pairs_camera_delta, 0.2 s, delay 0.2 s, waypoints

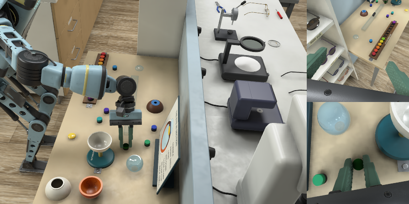R -98 149 1163, 0 99 16, -99 2 -12, 20. L -254 -602 1499, 41 91 -8, -91 40 -14, 110. Base. Camera 1781, 7 -74 -67

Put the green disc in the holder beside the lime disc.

R: position x=-1 y=-20 z=-10 grip=-8 | L: position x=+0 y=+0 z=+0 | base forward=+0 left=+0 turn_left=+0.0
